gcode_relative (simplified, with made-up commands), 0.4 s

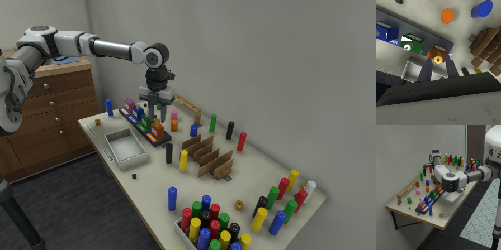R 638 144 101, 0 0 -100, 76 -64 0, 31. Base. Camera 433 -481 521, 39 73 -56, 90 -43 7

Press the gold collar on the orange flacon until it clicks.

G91 G1 X0.2 Y0.1 Z4.6 A0.0 B0.0 C0.0 S12.0
